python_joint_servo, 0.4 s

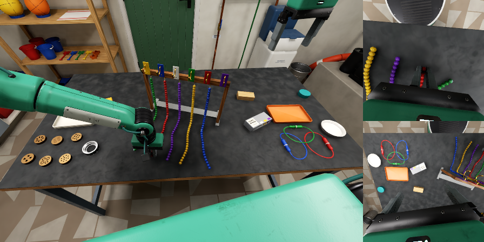R joints -17 127 23 97 125 -88 19, 520 -459 390, 0 0 -100, 0 100 0, 110. L joints 100 15 -126 111 -91 56 -103, 460 28 12, -1 0 -100, 28 96 0, 13. Torso joints 661. Camera 130 -20 598, 62 -15 -77, -24 -97 0
right.servo_j([-0.301, 2.219, 0.408, 1.686, 2.186, -1.533, 0.337])
right.gripper.move(0.110)
left.servo_j([1.752, 0.256, -2.191, 1.934, -1.597, 0.975, -1.796])
left.gripper.move(0.013)
torso.move(0.661)

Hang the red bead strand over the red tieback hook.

right.servo_j([-0.300, 2.219, 0.408, 1.687, 2.186, -1.533, 0.338])
left.servo_j([1.770, 0.261, -2.177, 1.942, -1.576, 0.988, -1.804])
left.gripper.move(0.000)
